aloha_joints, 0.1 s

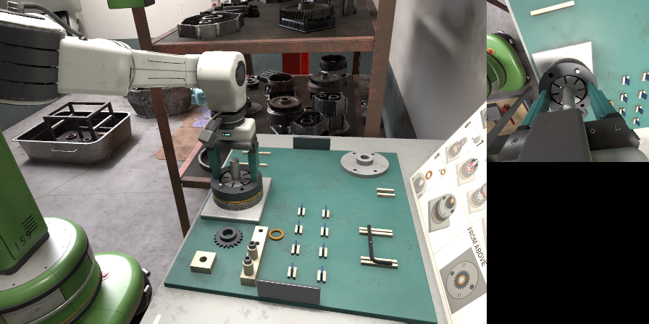R joints 62 99 -109 142 80 -71 -8, 690 -24 85, 1 0 -100, 100 -4 1, 74. Torso joints 356. Base. Camera 877 -651 507, -22 83 -52, 97 21 -8
[1.086, 1.724, -1.909, 2.474, 1.392, -1.243, -0.143, 0.79, 0.356, 0.000, 0.000, 0.000]

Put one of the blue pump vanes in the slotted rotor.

[1.089, 1.733, -1.892, 2.477, 1.411, -1.245, -0.146, 0.85, 0.356, 0.000, 0.000, 0.000]
